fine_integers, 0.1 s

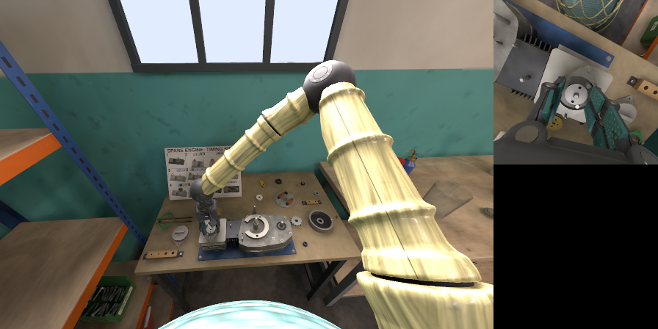R 552 122 917, 0 1 -100, -14 99 1, 45. Camera 137 -6 1576, 79 -6 -61, -7 -100 0
55152,12199,91722,-2189,31330,124,4543

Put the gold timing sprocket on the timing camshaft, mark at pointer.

56487,12156,93905,-936,31381,133,6440
